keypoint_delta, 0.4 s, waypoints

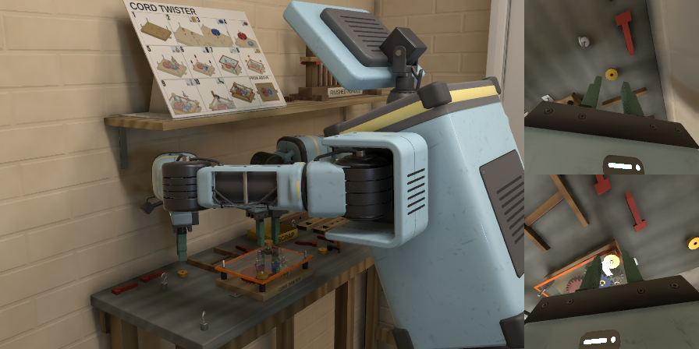R 10 472 1372, 0 100 0, 81 0 59, 36. L -212 475 1291, 0 100 0, -24 0 97, 36. Base. Camera 540, 0 21 98, 100 1 0

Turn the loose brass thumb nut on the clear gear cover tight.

R500500520496500497504500503 L500500500 B500500500
